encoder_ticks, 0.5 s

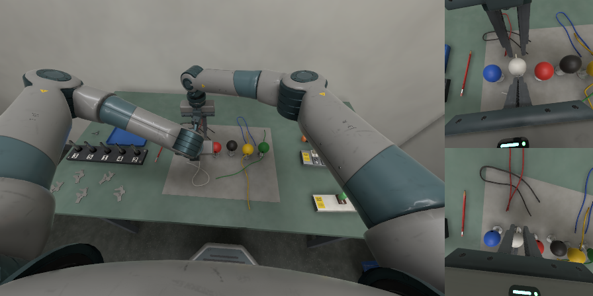R joints 84 -6 -98 62 -89 83 63, 625 135 77, -8 -1 -100, 9 -100 0, 24. L joints 85 31 -115 130 -141 84 114, 541 133 58, 50 5 -87, 9 -100 0, 3. Torso joints 733. Base. Camera 130 8 647, 60 4 -80, 7 -100 0
2999,1981,934,2757,1041,2987,2767,24,3012,2400,744,3523,449,3001,3350,3,733,0,0,2048

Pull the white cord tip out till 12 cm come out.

2982,1973,924,2746,1026,2968,2765,24,3012,2400,744,3523,449,3001,3351,0,733,0,0,2048
